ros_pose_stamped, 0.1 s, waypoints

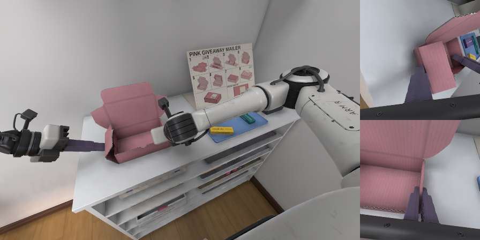R 518 -117 32, 65 0 -76, 1 -100 1, 6. L 530 123 49, 19 -70 -69, -16 -71 68, 0. Base. Head -22 42. Camera 146 -31 450, 69 -28 -67, -37 -93 0
right_pose: {position: {x: 0.5181, y: -0.1174, z: 0.0320}, orientation: {x: 0.937, y: 0.007, z: 0.349, w: 0.000}}
right_gripper: {position: 0.0059}
left_pose: {position: {x: 0.5299, y: 0.1231, z: 0.0490}, orientation: {x: 0.917, y: -0.039, z: 0.122, w: 0.378}}
left_gripper: {position: 0.0000}
base: {forward: 0.0000, left: 0.0000, turn_left: 0.000}
head: {pan: -0.384, tilt: 0.734}

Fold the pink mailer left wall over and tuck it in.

right_pose: {position: {x: 0.5174, y: -0.1162, z: 0.0252}, orientation: {x: 0.939, y: 0.009, z: 0.344, w: -0.003}}
right_gripper: {position: 0.0025}
left_pose: {position: {x: 0.5331, y: 0.1155, z: 0.0462}, orientation: {x: 0.918, y: -0.038, z: 0.122, w: 0.376}}
left_gripper: {position: 0.0250}
base: {forward: 0.0001, left: 0.0002, turn_left: 0.001}
head: {pan: -0.381, tilt: 0.734}
